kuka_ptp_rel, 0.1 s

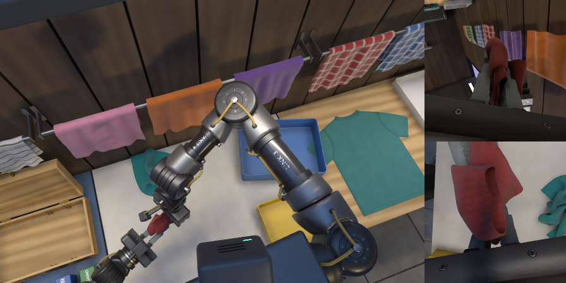R joints 96 -5 -109 114 -59 -3 95, 344 55 272, -7 16 -98, 93 38 0, 12. L joints 9 54 -65 128 4 6 -173, 329 86 280, 38 -93 -4, 87 34 37, 14. Torso joints 880. Camera 111 17 1284, 38 -17 -91, -39 -92 0

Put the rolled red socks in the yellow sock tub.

R: GRIP(8.9)
L: PTP_REL {A1 0.08, A2 0.20, A3 0.04, A4 0.09, A5 -0.11, A6 -0.11, A7 0.45}
L: GRIP(27.8)
